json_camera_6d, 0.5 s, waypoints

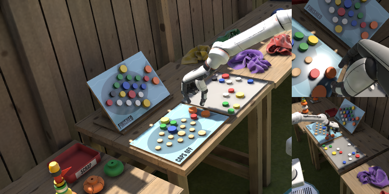R 237 20 1737, 14 87 48, -81 -17 56, 29, tips 22 31 177, 22 101 178, 9 62 106, -14 57 94, -31 55 85. Base. Camera 1764, -16 -87 -47
{"arm": {"position": [0.237, 0.020, 1.737], "rotation": [-0.567, 0.467, -0.679, -0.811, -0.171, 0.559], "gripper": 0.029, "thumb": [0.022, 0.031, 0.177], "index": [0.022, 0.101, 0.178], "middle": [0.009, 0.062, 0.106], "ring": [-0.014, 0.057, 0.094], "little": [-0.031, 0.055, 0.085]}, "base": [0.000, 0.000, 0.000]}

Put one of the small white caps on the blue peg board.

{"arm": {"position": [0.361, -0.064, 1.858], "rotation": [-0.890, 0.335, -0.310, -0.427, -0.374, 0.823], "gripper": 0.029, "thumb": [0.022, 0.031, 0.176], "index": [0.022, 0.101, 0.178], "middle": [0.009, 0.062, 0.106], "ring": [-0.014, 0.057, 0.094], "little": [-0.030, 0.055, 0.084]}, "base": [0.000, 0.000, 0.000]}
